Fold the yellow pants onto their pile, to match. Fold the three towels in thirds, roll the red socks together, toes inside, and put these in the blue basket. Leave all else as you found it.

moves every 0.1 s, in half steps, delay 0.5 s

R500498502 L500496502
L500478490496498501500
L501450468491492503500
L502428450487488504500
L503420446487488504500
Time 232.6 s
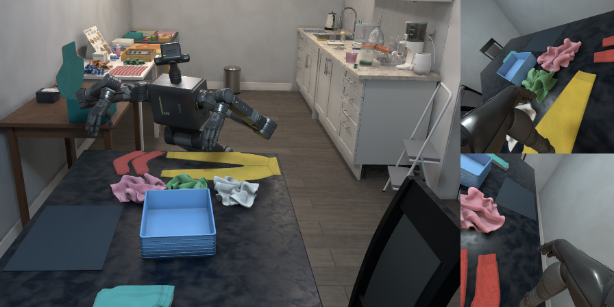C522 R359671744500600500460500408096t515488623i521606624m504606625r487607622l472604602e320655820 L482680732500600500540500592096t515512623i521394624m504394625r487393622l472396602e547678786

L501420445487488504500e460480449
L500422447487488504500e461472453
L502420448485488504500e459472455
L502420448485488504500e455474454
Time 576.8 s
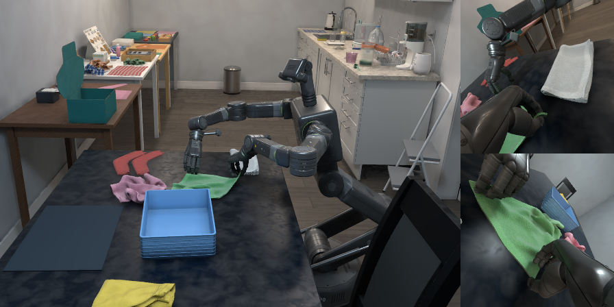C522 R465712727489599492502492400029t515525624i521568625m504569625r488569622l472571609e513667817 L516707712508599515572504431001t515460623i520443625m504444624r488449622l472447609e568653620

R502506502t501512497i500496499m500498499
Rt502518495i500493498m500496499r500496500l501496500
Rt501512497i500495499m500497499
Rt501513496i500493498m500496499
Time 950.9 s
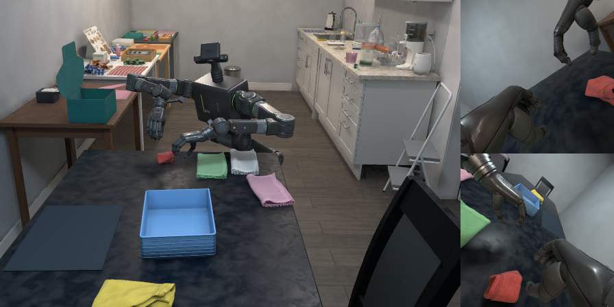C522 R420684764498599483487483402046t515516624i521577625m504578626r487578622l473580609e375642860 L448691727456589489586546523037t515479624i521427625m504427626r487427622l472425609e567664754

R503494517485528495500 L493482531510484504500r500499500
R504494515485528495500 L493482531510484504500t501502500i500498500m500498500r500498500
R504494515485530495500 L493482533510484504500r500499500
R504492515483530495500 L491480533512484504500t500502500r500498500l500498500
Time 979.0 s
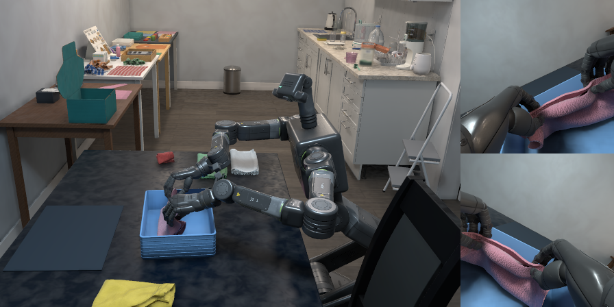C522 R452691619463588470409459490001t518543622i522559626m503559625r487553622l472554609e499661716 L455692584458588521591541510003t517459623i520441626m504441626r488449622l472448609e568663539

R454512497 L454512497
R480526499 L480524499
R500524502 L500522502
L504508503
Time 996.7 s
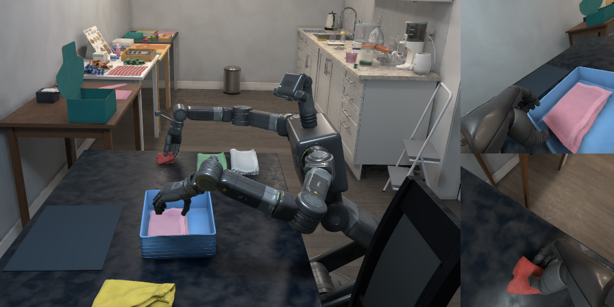C522 R426711768479579442486556581015t515529625i522559626m504560626r488562621l472561609e519663786 L459675567490595529596517476052t515486624i521420625m504420625r487420621l472418609e559661542

Ri500496499r500496500l500495500
Rm501493499r500496500
Rt501512497i499495498m501497498r500493500
Rt502518496i499492497m501496498
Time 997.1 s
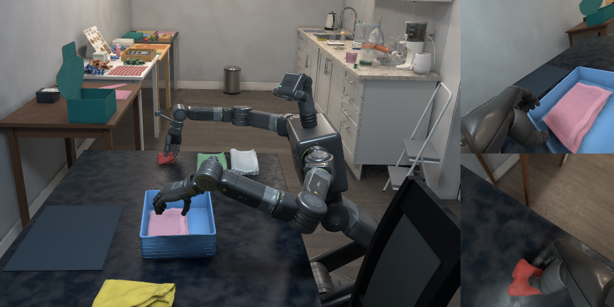C522 R426710768480577440486558580012t514527626i521554627m504555626r488557621l472555609e519663786 L459675567490595529596517476052t515486624i521420625m504420625r487420621l472418609e559661542

Rt502523494i499489496m500495497
hold
hold
Rm501494497
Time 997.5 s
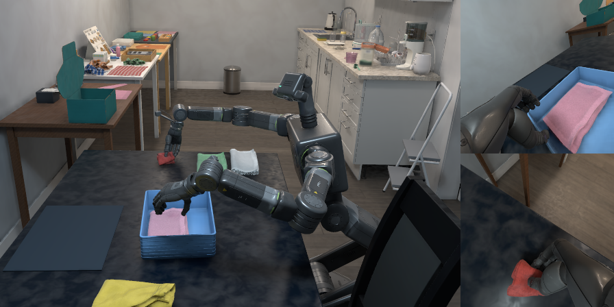C522 R426711768480577440486558580012t514525626i521552626m504552627r488552621l472549609e519663786 L459675567490595529596517476052t515486624i521420625m504420625r487420621l472418609e559661542

hold
R502492500
R502482498i498490496
R501474496
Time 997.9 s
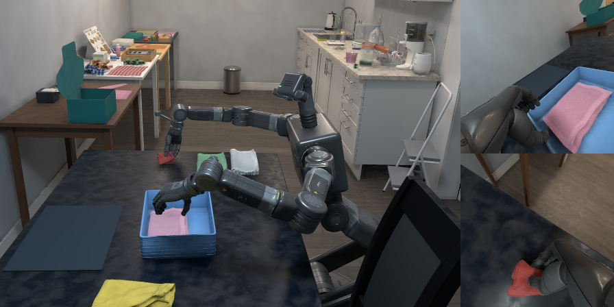C522 R426710768480577440486558580009t514527626i522551626m503552626r487548622l472549609e519663786 L459675567490595529596517476052t515486624i521420625m504420625r487420621l472418609e559661542

R501472494
R503464494
R505452493
R505442493
R506442491
R503456492
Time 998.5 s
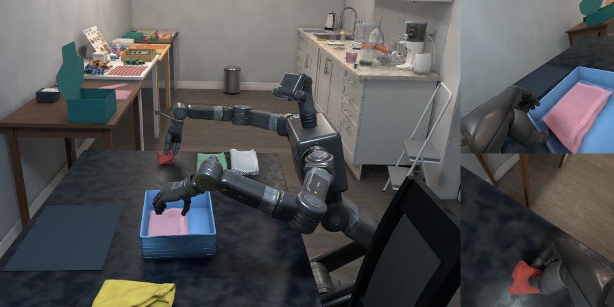C522 R426708768480577440486558580009t514527626i521551626m504552626r487548622l472549609e519662786 L459675567490595529596517476052t515486624i521420625m504420625r487420621l472418609e559661542

hold
hold
hold
hold
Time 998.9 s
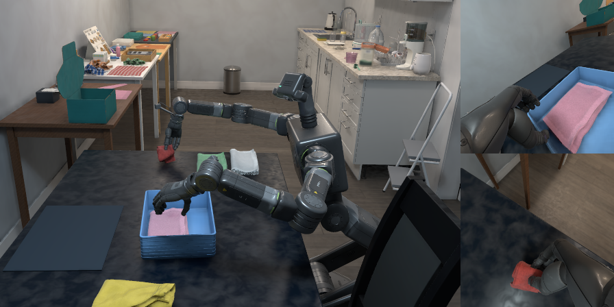C522 R426700766480578440486558580009t514527626i521551626m504553626r487548622l472549609e518659785 L459675567490595529596517476052t515486624i521420625m504420625r487420621l472418609e559661542

hold
hold
hold
hold
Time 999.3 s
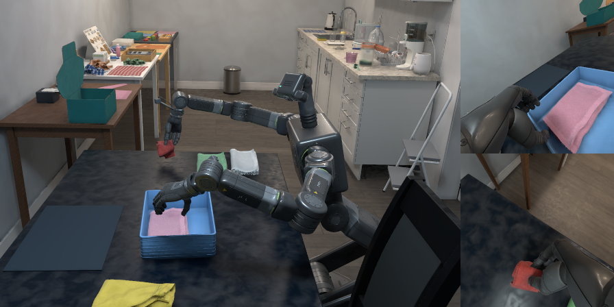C522 R427694765480578440486558580009t514527626i521551626m504553626r487548622l472549609e518657785 L459675567490595529596517476052t515486624i521420625m504420625r487420621l472418609e559661542

hold
hold
hold
hold
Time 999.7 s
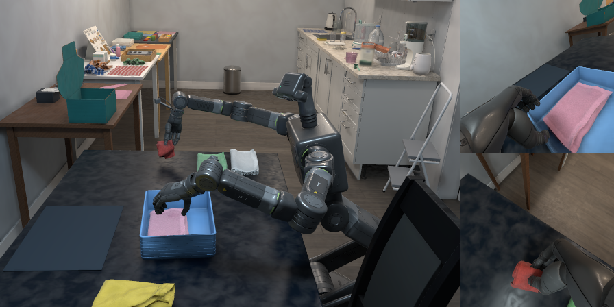C522 R427694765480577440486558580009t514527626i521551626m504553626r487548622l472549609e518657785 L459675567490595529596517476052t515486624i521420625m504420625r487420621l472418609e559661542

hold
hold
hold
hold
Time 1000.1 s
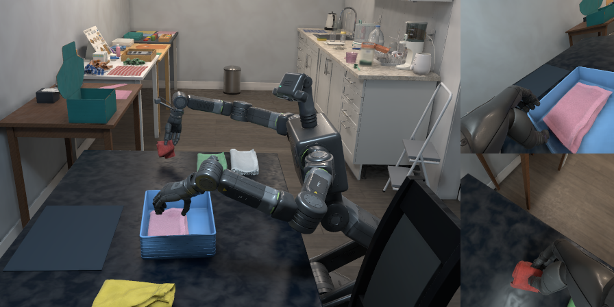C522 R427694765480577440486558580009t514527626i521551626m504553626r487548622l472549609e518657785 L459675567490595529596517476052t515486624i521420625m504420625r487420621l472418609e559661542

hold
hold
hold
hold
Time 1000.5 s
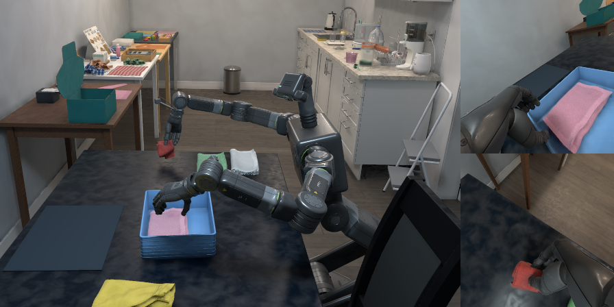C522 R427694765480577440486558580009t514527626i521551626m504553626r487548622l472549609e518657785 L459675567490595529596517476052t515486624i521420625m504420625r487420621l472418609e559661542

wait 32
R511482480500494502500e500490502
R519468458500486502500e503484505
R525460445500482502500
R525462447500482500500
R523460447500482500500
R523462443500480500500
R528472430500476500500
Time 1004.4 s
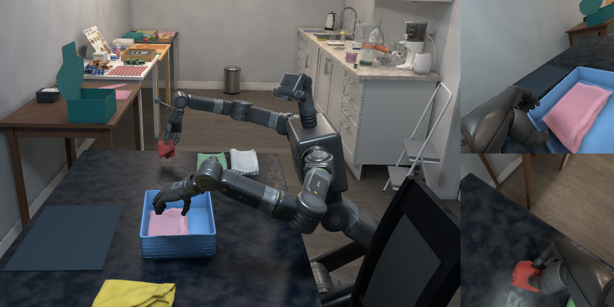C522 R428693762481577440484558580009t514527626i521551626m504553626r487548622l472549609e518657785 L459675567490595529596517476052t515486624i521420625m504420625r487420621l472418609e559661542

R530480418500472500500
R531486410500470500500e485494481
R531488410500470500500e485492479
R531486410498470502500e481494477
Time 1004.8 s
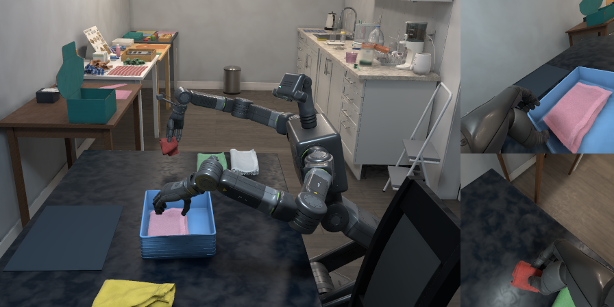C522 R432685751488578438473558577009t515527626i521551626m504552626r487548622l472549609e519654786 L459675567490595529596517476052t515486624i521420625m504420625r487420621l472418609e559661541

R531486408498470500500e480496472
R531488408498470500500
R531486408500470500500
R531488410500470500500
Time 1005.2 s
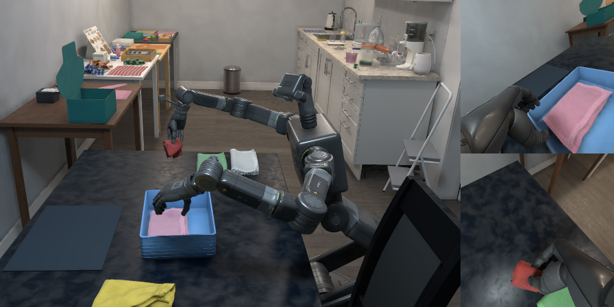C522 R438682735500578437459557571009t515528626i521552626m504552626r487548622l472549609e517653783 L459675567490595529596517476052t515486624i521420625m504420625r487420621l472418609e559661541

R531486410500470500500
R531486408498470500500
R531486408498470500500e475488451
R531486408498470500500
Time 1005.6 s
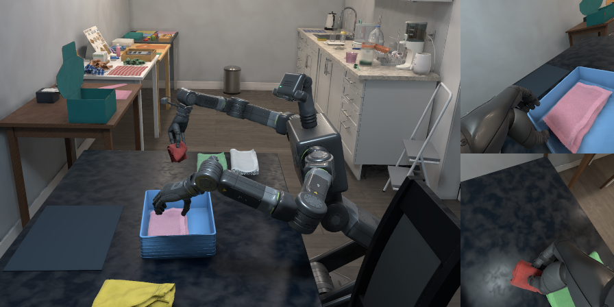C522 R445679716513578438445558561009t516528626i521552626m504552626r488547622l472549609e513651778 L459675567490595529596517476052t515486624i521420625m504420625r487420621l472418609e559661542

R533486408500470502500
R533486408500470502500
R531488410500470500500
R524490413498474500500
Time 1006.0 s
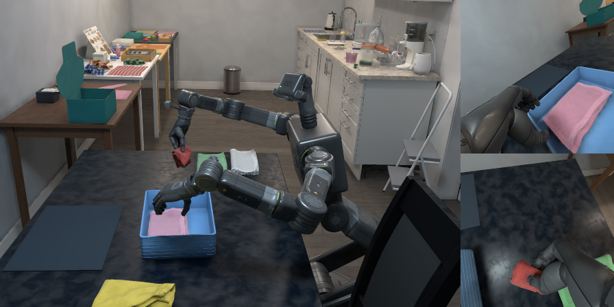C522 R451677697526578442434558548009t516528626i521552626m504552626r488547622l472549609e508651770 L459675567490595529596517476052t515486624i521420625m504420625r487420621l472418609e559661542

R518494416498476500500
R513498417500478500500e488490425
R514498415500480500500e490488421
R514496415500480502500e495488420
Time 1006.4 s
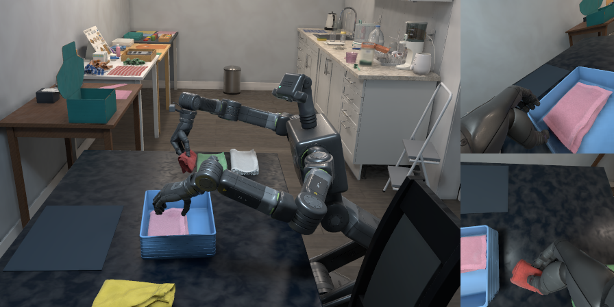C522 R458675679537578449425557533009t517528626i521552626m504552626r488547622l472549609e503648759 L459675567490595529596517476052t515486624i521420625m504420625r487420621l472418609e559661541

R513498417498480502500
R511496417498480502500
R513498417498480500500e506484412
R514498415500480500500e515470409
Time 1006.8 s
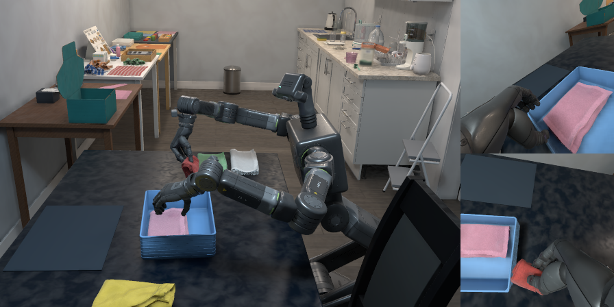C522 R462674661545578456421558521009t517528626i521552626m504552626r488547622l472549609e500647744 L459675567490595529596517476052t515486624i521420625m504420625r487420621l472418609e559661541

R513496417500480502500e523462408
R516496415500480502500e529470395
R513496421498480502500e535484394
R511512443498486502500
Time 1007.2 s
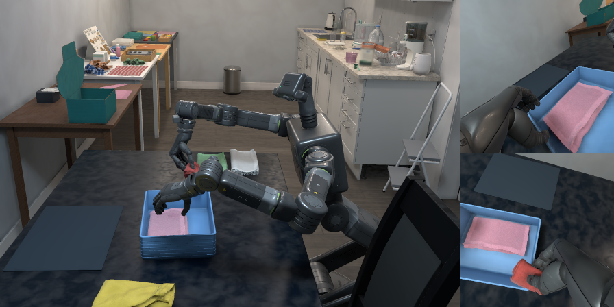C522 R464674644551578463419557509009t518528626i521552626m504552626r488547622l472549609e499645728 L459675567490595529596517476052t515486624i521420625m504420625r487420621l472418609e559661542

R509526467500492502500
R507536481500494500500
R507536485 L501496504
R508544489
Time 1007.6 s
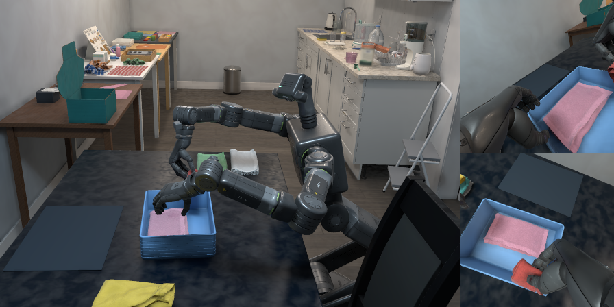C522 R467674627555578471418557497009t518528626i521552626m504552626r488547622l472549609e503639710 L459675567490595529596517476052t515486624i521420625m504420625r487420621l472418609e559661542

R507554495
R504558499
R504556499
R506536501
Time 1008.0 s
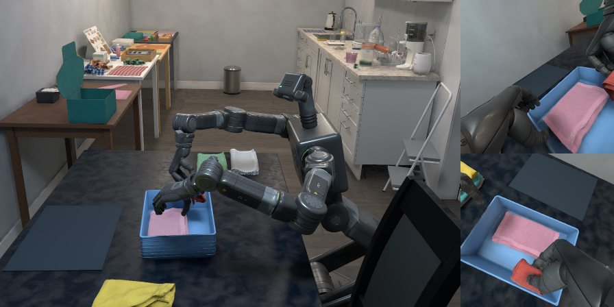C522 R468680620557578474418557492009t518528626i521552626m504552626r488547621l472549609e507641699 L459675567490595529596517476052t515486624i521420625m504420625r487420621l472418609e559661542

hold
hold
R502496502
hold
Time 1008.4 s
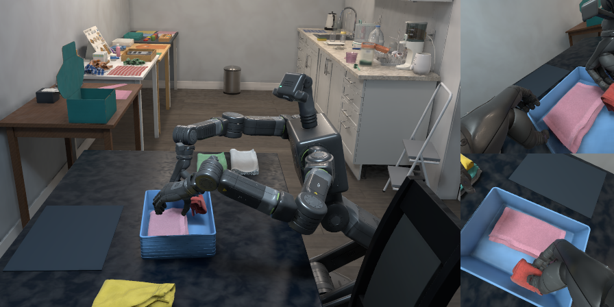C522 R469691618557578474418557491009t518528626i521552626m504552626r488547621l472549609e506647699 L459675567490595529596517476052t515486624i521420625m504420625r487420621l472418609e559661542

R502498502500498500500
hold
hold
hold
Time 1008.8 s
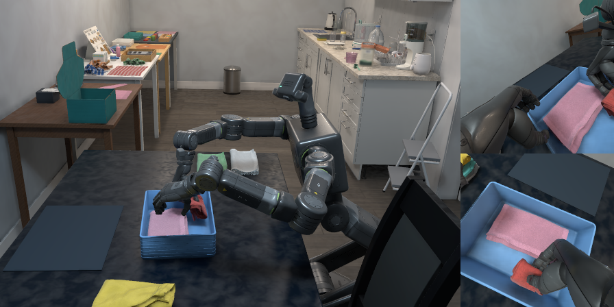C522 R469694618557578474418557491009t518528626i521552626m504552626r488547621l472549609e505649700 L459675567490595529596517476052t515486624i521420625m504420625r487420621l472418609e559661542

hold
R504496503
R505496505
hold
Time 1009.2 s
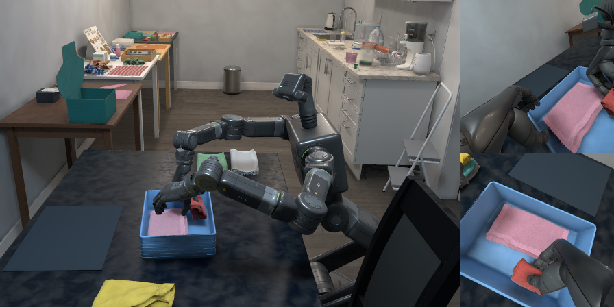C522 R469694618557578475418557491009t518528626i521552626m504552626r488547621l472549609e505650700 L459675567490595529596517476052t515486624i521420625m504420625r487420621l472418609e559661542

hold
hold
hold
hold
